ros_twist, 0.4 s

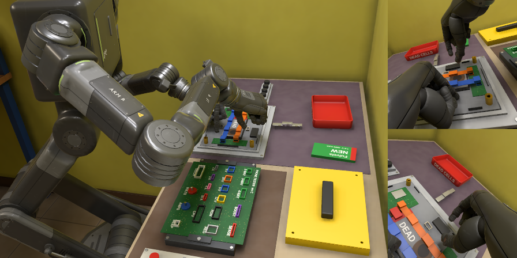R 449 -38 52, 4 24 -97, 98 20 9, 15, tips 15 25 125, 15 65 126, 7 43 74, -10 40 66, -22 39 60. L 347 0 16, 24 -42 -87, -96 1 -27, 0, tips 21 -44 80, 17 -47 124, 6 -44 74, -10 -40 66, -23 -38 60. Base. Camera 362 -992 636, -7 85 -53, 99 2 -10

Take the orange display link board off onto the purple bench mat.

right_twist: {linear: {x: -0.092, y: -0.048, z: -0.001}, angular: {x: 0.16, y: 0.10, z: -0.89}}
right_gripper: {position: 0.002}
right_thumb: {thumb_x: 0.002, thumb_y: 0.026, thumb_z: -0.006}
right_index: {index_x: 0.003, index_y: -0.024, index_z: -0.008}
right_middle: {middle_x: -0.001, middle_y: 0.000, middle_z: -0.006}
right_ring: {ring_x: 0.000, ring_y: 0.000, ring_z: -0.004}
right_little: {little_x: 0.001, little_y: 0.001, little_z: -0.002}
left_twist: {linear: {x: 0.000, y: 0.000, z: 0.000}, angular: {x: 0.00, y: 0.00, z: 0.00}}
left_gripper: {position: 0.000}
left_thumb: {thumb_x: 0.000, thumb_y: 0.000, thumb_z: 0.000}
left_index: {index_x: 0.000, index_y: -0.006, index_z: 0.000}
left_middle: {middle_x: 0.000, middle_y: 0.000, middle_z: 0.000}
left_ring: {ring_x: 0.000, ring_y: 0.000, ring_z: 0.000}
left_little: {little_x: 0.000, little_y: 0.000, little_z: 0.000}
cmd_vel: {linear: {x: 0.000, y: 0.000}, angular: {z: 0.000}}
